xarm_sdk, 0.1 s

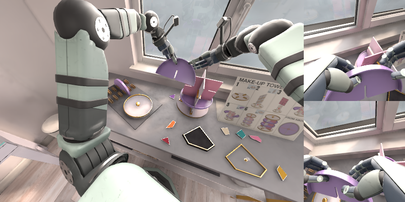R 581 137 375, -31 79 -52, 85 -2 -53, 26, tips 13 20 104, 18 59 106, 3 59 106, -10 60 102. L 569 209 359, -19 -72 -67, -85 -22 48, 0, tips 14 -40 101, 18 -51 103, 3 -52 105, -10 -53 103. Base. Head 34 50. Camera 119 45 622, 53 36 -77, 56 -83 0
right.set_servo_cartesian([581.1, 136.9, 374.8, -134.7, -41.8, 54.8])
right.set_gripper_position(275)
right.move_thumb(12.8, 20.1, 104.5)
right.move_index(17.7, 58.7, 105.8)
right.move_middle(3.4, 58.8, 105.7)
right.move_ring(-10.4, 59.5, 102.4)
left.set_servo_cartesian([568.9, 209.4, 359.2, 144.5, -34.8, -53.4])
left.set_gripper_position(0)
left.move_thumb(13.8, -40.1, 101.4)
left.move_index(17.7, -51.4, 103.2)
left.move_middle(3.1, -51.8, 105.4)
left.move_ring(-10.2, -53.1, 102.6)
base.move(0.0, 0.0, 0.0)
head.move(34.3, 50.0)

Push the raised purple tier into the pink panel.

right.set_servo_cartesian([575.6, 150.7, 364.7, -134.7, -41.9, 54.7])
right.set_gripper_position(277)
right.move_thumb(12.9, 19.7, 104.8)
right.move_index(17.7, 58.6, 105.8)
right.move_middle(3.3, 58.7, 105.7)
right.move_ring(-10.4, 59.4, 102.4)
left.set_servo_cartesian([568.6, 208.9, 359.7, 144.5, -34.8, -53.4])
left.move_thumb(16.7, -54.5, 93.5)
left.move_index(17.2, -42.5, 99.9)
left.move_middle(3.3, -48.9, 104.4)
left.move_ring(-10.2, -53.8, 102.5)
base.move(0.0, 0.1, 0.0)
